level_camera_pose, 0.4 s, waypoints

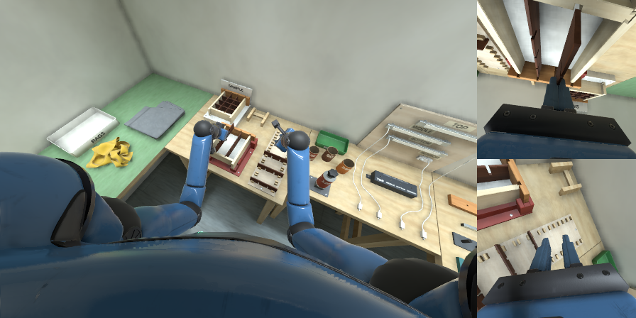R 202 612 483, -2 77 64, 62 -49 61, 25. L -67 639 543, 30 77 57, -89 0 47, 4. Base. Camera 771, 0 85 52, 100 0 0
R551653371498577564562451561025 L483660386530577557411500547004 B500500500

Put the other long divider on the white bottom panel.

L483661386530577557411500547000
